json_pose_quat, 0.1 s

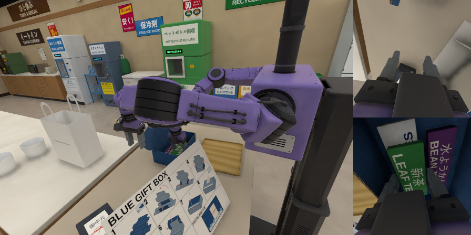R 515 3 42, 1 -16 -99, 100 8 0, 63. L 552 283 241, 0 0 -100, -100 -8 0, 54. Base. Camera 59 687 637, 50 -75 -43, -85 -52 -9
{"right": {"position": [0.515, 0.003, 0.042], "rotation": [0.060, 0.675, 0.734, -0.057], "gripper": 0.063}, "left": {"position": [0.552, 0.283, 0.241], "rotation": [0.001, 0.736, -0.677, -0.002], "gripper": 0.054}, "base": [0.000, 0.000, 0.000]}

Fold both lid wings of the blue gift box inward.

{"right": {"position": [0.515, 0.003, 0.043], "rotation": [0.060, 0.675, 0.733, -0.056]}, "left": {"position": [0.552, 0.283, 0.242], "gripper": 0.043}}
